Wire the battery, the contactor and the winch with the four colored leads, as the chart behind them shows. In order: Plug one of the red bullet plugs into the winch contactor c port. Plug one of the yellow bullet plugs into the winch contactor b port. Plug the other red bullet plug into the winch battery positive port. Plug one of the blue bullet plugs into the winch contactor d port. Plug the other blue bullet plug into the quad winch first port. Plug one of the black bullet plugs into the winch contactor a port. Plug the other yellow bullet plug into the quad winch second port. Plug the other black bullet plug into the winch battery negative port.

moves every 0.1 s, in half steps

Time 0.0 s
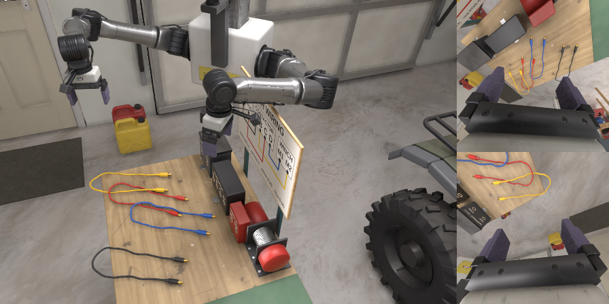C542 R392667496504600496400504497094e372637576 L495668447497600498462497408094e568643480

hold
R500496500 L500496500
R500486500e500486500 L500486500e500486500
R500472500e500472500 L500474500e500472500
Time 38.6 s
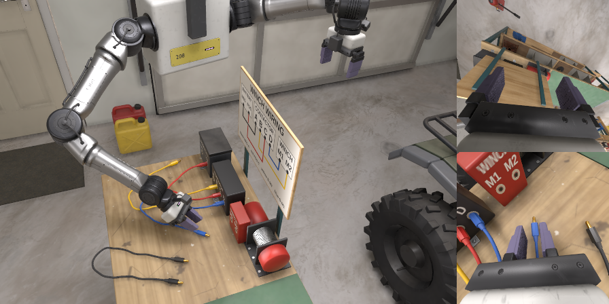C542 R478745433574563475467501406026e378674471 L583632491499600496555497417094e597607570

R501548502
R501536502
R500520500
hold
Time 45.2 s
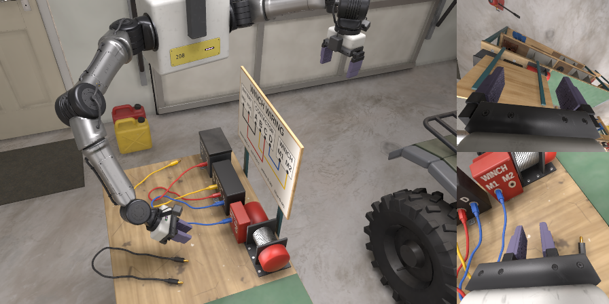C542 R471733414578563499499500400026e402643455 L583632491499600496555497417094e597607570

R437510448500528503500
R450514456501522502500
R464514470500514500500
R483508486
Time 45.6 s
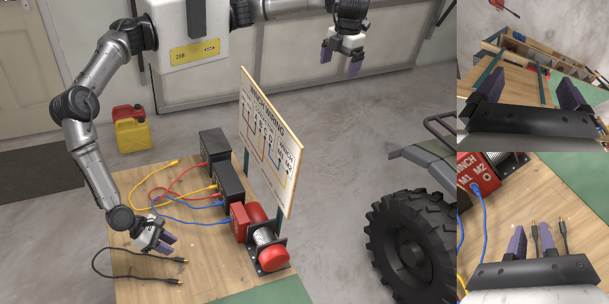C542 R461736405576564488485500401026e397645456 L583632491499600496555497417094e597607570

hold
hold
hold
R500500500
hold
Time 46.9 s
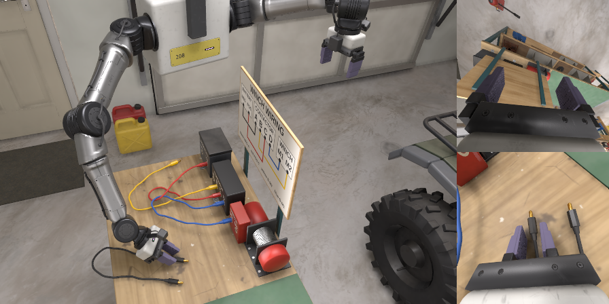C542 R462752407576564487483500401026e402659458 L583632491499600496555497417094e597607570

hold
hold
R500500500500500500474
hold
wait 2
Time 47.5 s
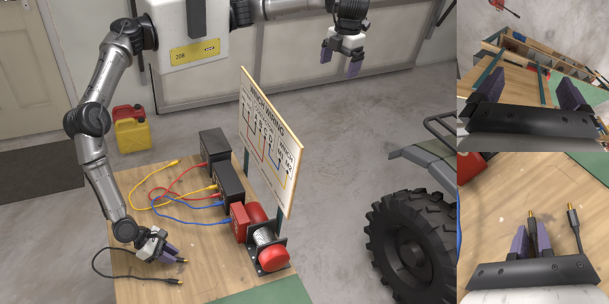C542 R462752407576564487483500401014e402659458 L583632491499600496555497417094e597607570

hold
hold
R500490503
R500464503
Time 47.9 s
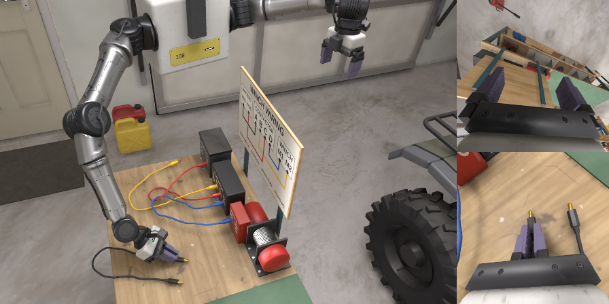C542 R462751407576564487483500401008e401658458 L583632491499600496555497417094e597607570

R501438507500498500500
R504418517500496500500
R509420542502490499500
R513444573502484499500
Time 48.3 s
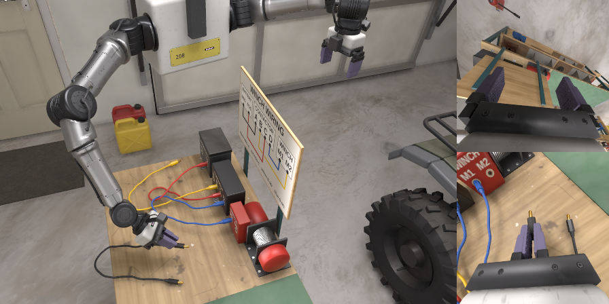C542 R463737410576564488485499401008e394643457 L583632491499600496555497417094e597607570

R517472596500480500500
R520490607500476500500
R518498608502474499500
R517502609503474500500e485496505
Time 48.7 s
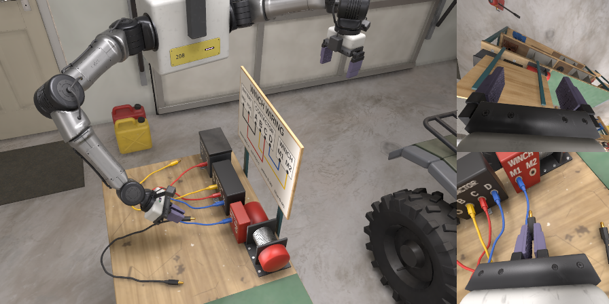C542 R467732434577564502503499400008e388638458 L583632491499600496555497417094e597607570

R518502608501474502500e490500503
R518500608500474500500
R518500608500474500500
R518502608500476500500
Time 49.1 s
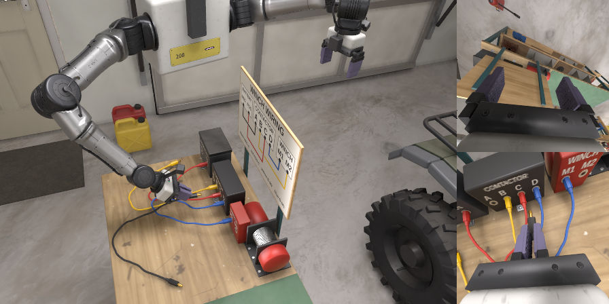C542 R471732457575564516522499402008e386638459 L583632491499600496555497417094e597607570

R519510602502482499500
R521526590502488499500e512538498
R524538571500492500500e517550499
R523540546
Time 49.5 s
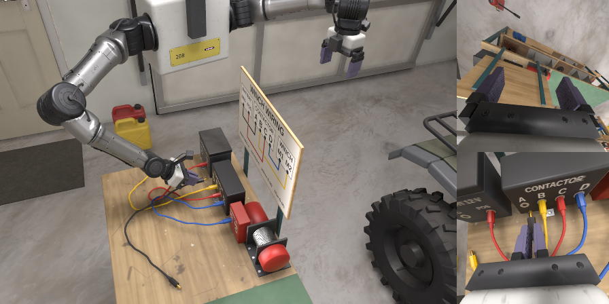C542 R475736475573564524531500405008e388646459 L583632491499600496555497417094e597607570

R515534524
R505518509
R501504502
hold
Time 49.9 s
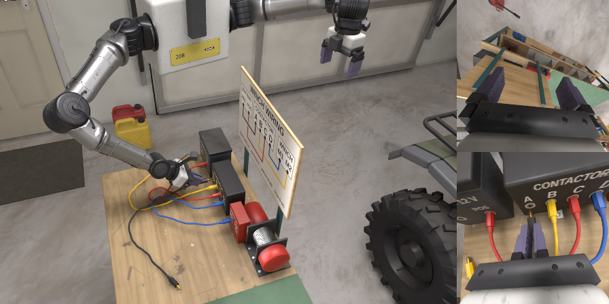C542 R477741480573564524532499405008e389652460 L583632491499600496555497417094e597607570

hold
R510500502503502500500
R518500506503504500500
R525500508
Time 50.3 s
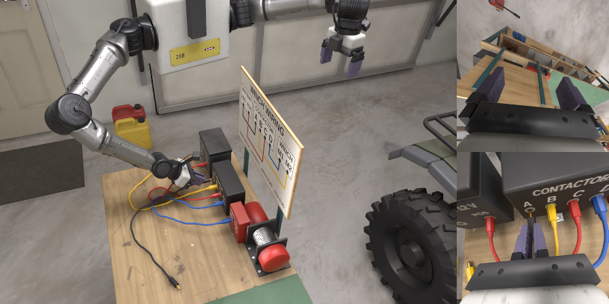C542 R480741481573564524531501405008e389653460 L583632491499600496555497417094e597607570

R523500509
R526496509500500497500
R529494509500500494500
R526494509502500493500
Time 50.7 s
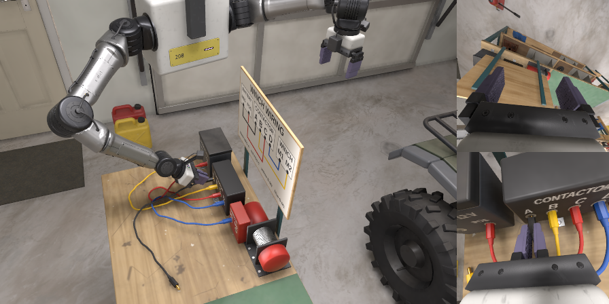C542 R483741482573564523530500405008e391656460 L582632491499600496555497416094e597607570

R528496511
R523500509
R519502507
R507502502500498497500
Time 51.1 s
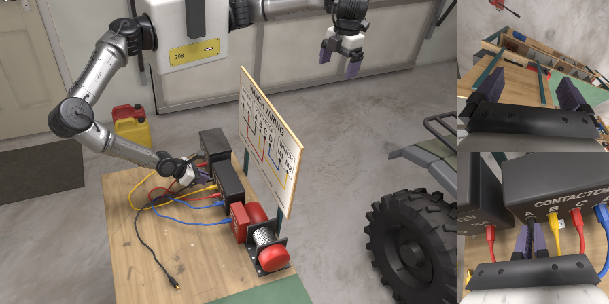C542 R483741482574563524530501405008e391657460 L582632491499600496555497416094e597607570

R496502498
R493502498
R493502498500500500500
hold
hold
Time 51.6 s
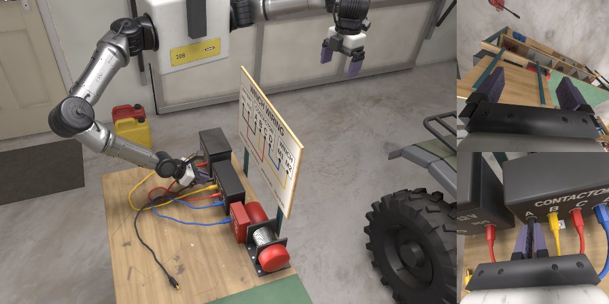C542 R483741482574562524531500405008e391656460 L583632491499600496555497417094e597607571

R493502498500500503518
hold
hold
hold
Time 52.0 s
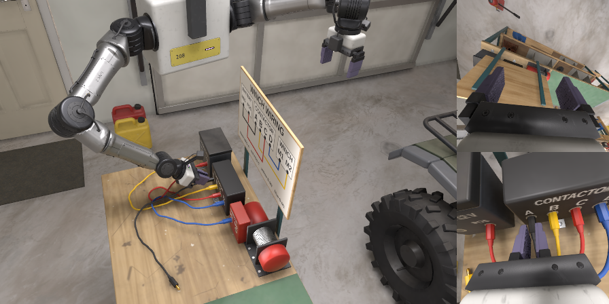C542 R483741482574563524531501405012e391656460 L583632491499600496555497417094e597607570

R496500498
hold
R496488501
R482468500
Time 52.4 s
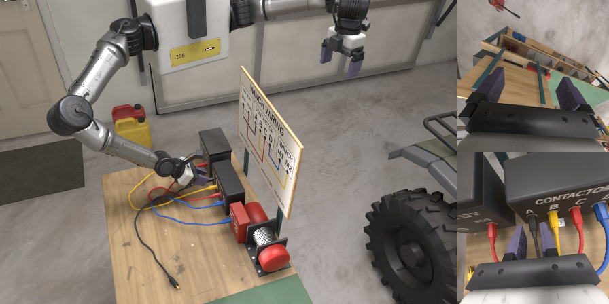C542 R482740482574563524531501405026e390655460 L583632491499600496555497417094e597607570

R464460510
R447468530500498500500
R436480552500494500500
R433490563500492503500
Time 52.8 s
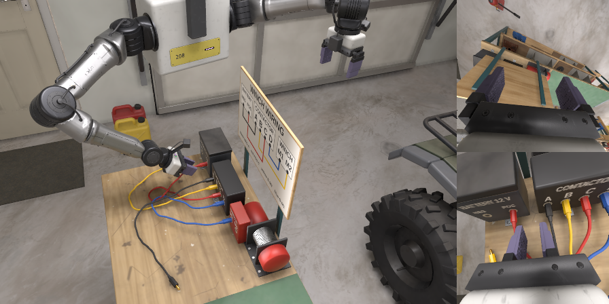C542 R470733490573564526533500406026e379649463 L583632491499600496555497417094e597607570

R432498566500490503500
R431500567500488503500
R432502566500488503500
R435504563498490501500e449504533
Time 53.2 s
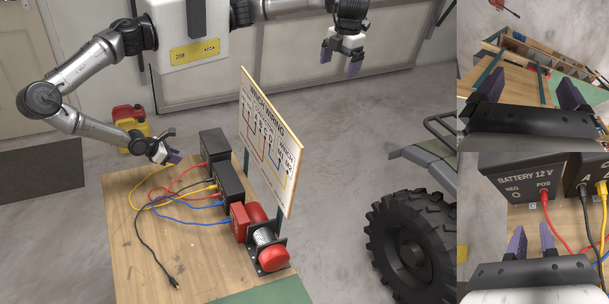C542 R455733504569565531541500409026e367648468 L583632491499600496555497417094e597607570

R445510555498492501500e452510533
R457514545501494502500e464514528
R474514525501496502500e479512518
R489506512e494504505
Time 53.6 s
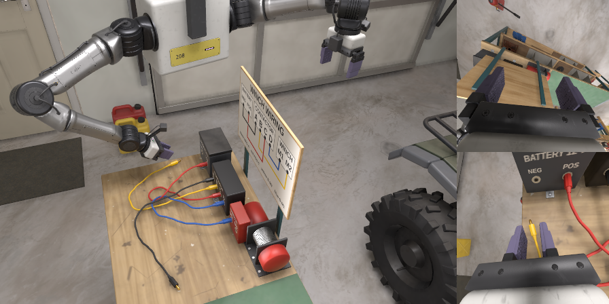C542 R447736512567566533544501410026e359651475 L583632491499600496555497417094e597607570

hold
R502500499
hold
hold
